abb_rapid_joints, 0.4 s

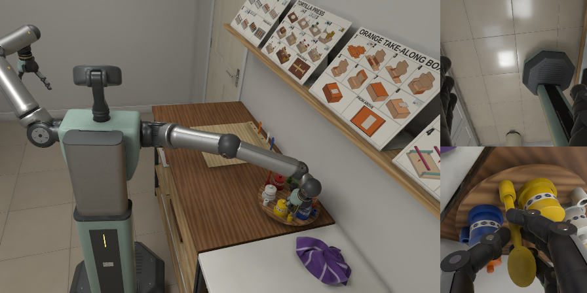R joints 62 133 -125 36 -36 80 -28, -201 -832 131, 43 -12 -90, 52 84 13, 7, tips 0 -11 145, 23 1 145, 0 14 147, -23 0 145. L joints -18 147 21 87 -84 53 -159, 489 412 319, 0 0 -100, 0 -100 0, 126, tips 0 76 145, 23 -74 147, 0 -74 147, -23 -74 147. Torso joints 683. Base. Camera -1092 -252 1104, 80 -18 -58, -14 -98 12
T_ROB_R: MoveAbsJ [61.7,133.5,-124.6,36.1,-36.0,79.6,-28.0], vmax, fine, tool0;
T_ROB_R: g_MoveTo 7.2;
T_ROB_R: Set_thumb [0.0,-11.4,144.7];
T_ROB_R: Set_index [23.0,1.0,145.0];
T_ROB_R: Set_middle [0.0,13.5,147.0];
T_ROB_R: Set_ring [-23.0,-0.3,145.0];
T_ROB_L: MoveAbsJ [-18.2,147.1,21.1,87.1,-83.7,53.3,-159.0], vmax, fine, tool0;
T_ROB_L: g_MoveTo 126.1;
T_ROB_L: Set_thumb [0.0,75.7,144.9];
T_ROB_L: Set_index [23.0,-74.1,146.5];
T_ROB_L: Set_middle [0.0,-74.1,146.5];
T_ROB_L: Set_ring [-23.0,-74.1,146.5];
Set_torso [683.3];
Set_base [0.0,0.0,0.0];

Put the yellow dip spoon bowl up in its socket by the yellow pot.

T_ROB_R: MoveAbsJ [63.0,133.4,-125.1,36.5,-35.8,78.4,-28.1], vmax, fine, tool0;
T_ROB_R: g_MoveTo 0.0;
T_ROB_R: Set_thumb [0.0,-5.6,142.5];
T_ROB_R: Set_index [23.0,1.8,145.0];
T_ROB_R: Set_middle [0.0,3.8,143.7];
T_ROB_R: Set_ring [-23.0,-0.4,145.1];
